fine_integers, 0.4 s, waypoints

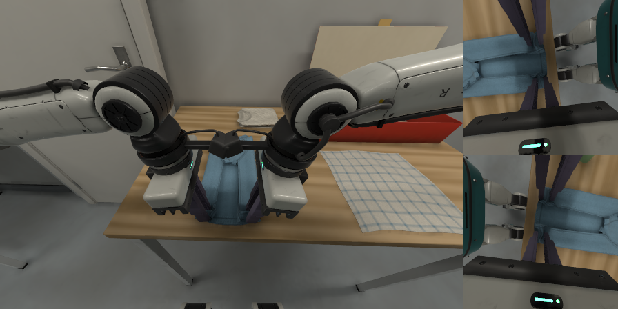R 317 -45 838, 1 18 -98, 100 -3 0, 16. L 320 63 838, 0 -16 -99, -100 2 0, 16. Base. Head 0 43. Camera 152 0 1168, 73 0 -68, 0 -100 0
31669,-4546,83779,-21610,-20968,-1954,1579,31968,6271,83778,21138,-21617,1771,1565,0,0,0,-8,7493

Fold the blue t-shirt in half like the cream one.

32166,-4628,83565,-21632,-20982,-1904,715,32516,6352,83561,21156,-21620,1757,742,-1,1,0,-6,7491
